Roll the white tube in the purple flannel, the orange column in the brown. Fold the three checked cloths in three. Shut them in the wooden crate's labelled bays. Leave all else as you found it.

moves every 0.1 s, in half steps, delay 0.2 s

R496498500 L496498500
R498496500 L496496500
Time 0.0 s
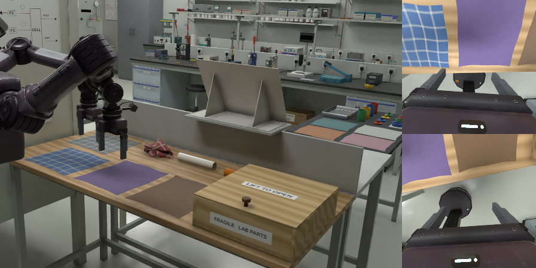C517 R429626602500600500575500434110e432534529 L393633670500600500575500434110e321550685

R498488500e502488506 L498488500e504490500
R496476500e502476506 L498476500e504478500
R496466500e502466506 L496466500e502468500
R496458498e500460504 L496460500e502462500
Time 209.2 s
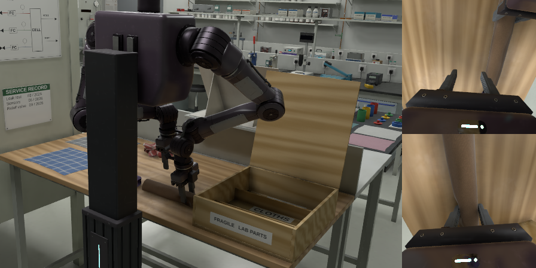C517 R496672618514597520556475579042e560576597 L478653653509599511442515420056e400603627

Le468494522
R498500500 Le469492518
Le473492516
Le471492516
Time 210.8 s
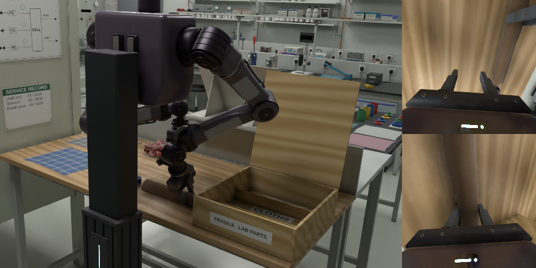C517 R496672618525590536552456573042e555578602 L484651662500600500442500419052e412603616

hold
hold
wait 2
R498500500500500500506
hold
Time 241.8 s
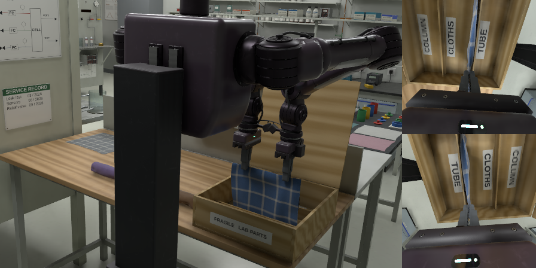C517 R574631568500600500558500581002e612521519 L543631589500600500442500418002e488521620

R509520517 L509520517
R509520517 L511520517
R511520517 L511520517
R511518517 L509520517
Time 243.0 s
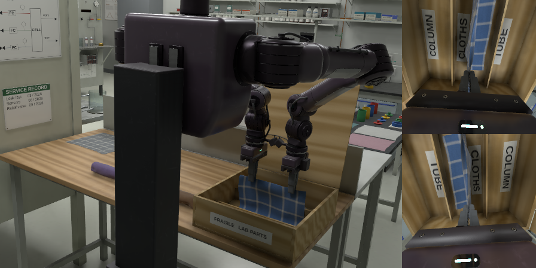C517 R582646580500600500558500581002e609532526 L552646601500600500442500418002e494531618

R511520517 L511520519
R509520517 L509520517
R511518517 L509520515
R509518515 L509518515
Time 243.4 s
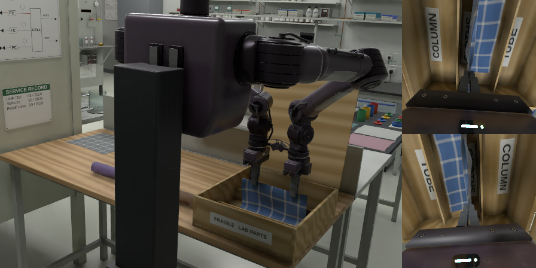C517 R585651584500600500558500581002e607535529 L555651606500600500442500418002e496534616

R507516511 L507514513e515510487
R503508508 L503510508
R502504504 L502504506
hold
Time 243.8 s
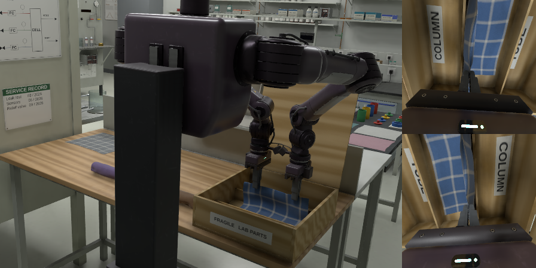C517 R588655587500600500558500581002e605538531 L557655609500600500442500418002e498537614

hold
hold
L498498500
hold
R496498498502500498500 L496498498502500498500
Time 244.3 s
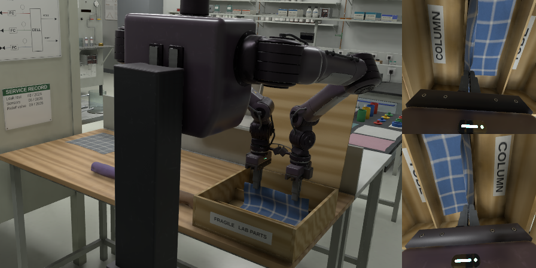C517 R588655587500600500558500581002e605539532 L557655609500600500442500418002e499538614

R494498496 L492498493504500498500
R491500489504500496500 L491498489506500496500
R489500485509500493500 L487500485508500495500
R485500481511500493500e514512475 L485502483511500493500e485508509
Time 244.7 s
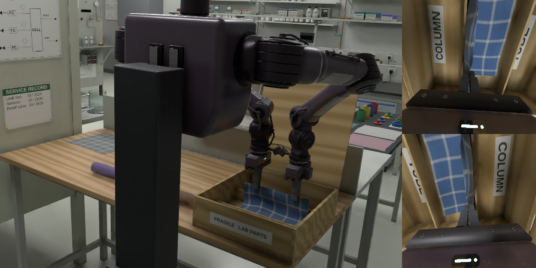C517 R587655587501600501558498581002e605539531 L557655608501600502442502418002e499538614

R484500479513500491500e514516471 L483502481511500491500e481518513
R484504479513498491500 L484504479513500491500e477522512
R483506481515498491500 L484506479513500491500e483526507
R485508481515500491500 L483510481513500491500e486522505
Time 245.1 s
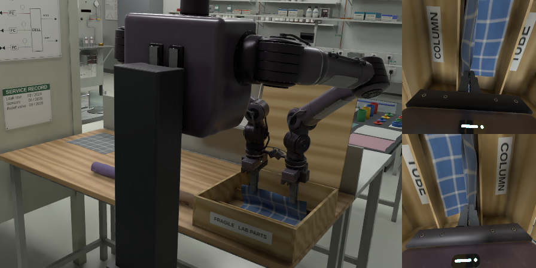C517 R585656583507599510558488581002e608540526 L554656605507599510443512419002e495539616

R485510481513500489500 L485510481515500489500e494512502
R485512481513500489500 L485512483515500489500
R487514483515500491500e503522482 L487512483513500491500
R487516483515500491500e504532474 L487516483513500491500
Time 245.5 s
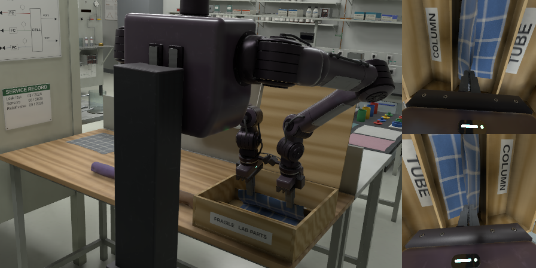C517 R582658579515597520556475579002e610542522 L551658601515597520444525421002e492543617

R487516483513500491500e501530480 L487518483515500489500e496530494
R489516487513500491500e500530480 L489516485515500489500e488540495
R489518489515500489500e500532478 L487518487513500491500
R489520489515500489500e497528486 L489520489513500491500
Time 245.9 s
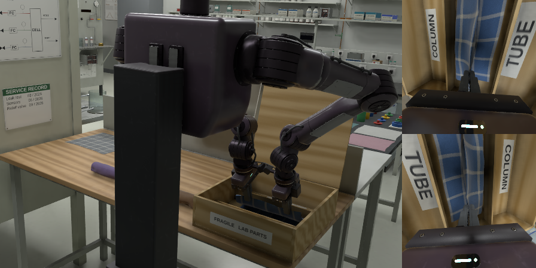C517 R580662575521593530554464576002e611547517 L549662597522593530446537424002e492547616

R491520489515500491500e497524490 L491520489515500489500e499532490
R493518491513500491500e495522492 L493518491513500491500e493534491
R494516494511500493500e494520494 L494516494511500493500e493528491
R494510496508500495500e496514496 L496510496506500494500
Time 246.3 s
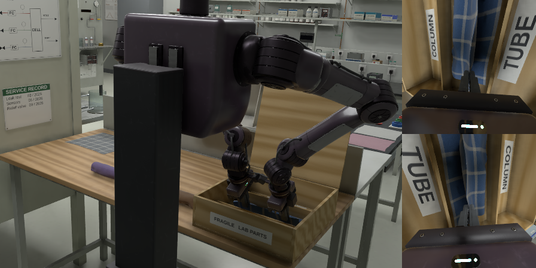C517 R578666573528588539551452571002e611553513 L547666595528588539449548429002e491554614

R496504496e498508496 L494506498504500496500
R496500498e498506496
R498500500 L498500498
hold
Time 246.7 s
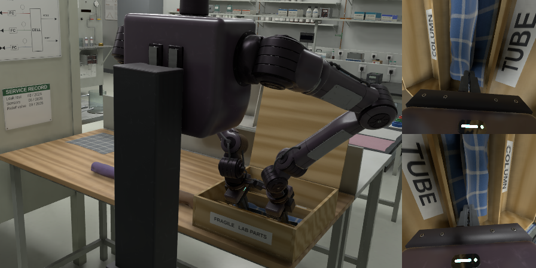C517 R577668572531585543549447569002e610557512 L547669594531585543451553431002e490558613

hold
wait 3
Re501506492
R496498498500500498510 L498498500500500500510
R496498498500500498506 L498498500500500500506
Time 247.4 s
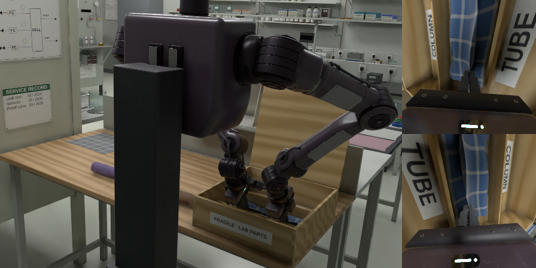C517 R577669572531585543549447569002e610557512 L547669594531585543451553431002e491558613

R498498500500500500510 L496498500500500500510
R498496500 L496496500
R498494498502500500509 L496494498500500500511
R494488496 L494488494
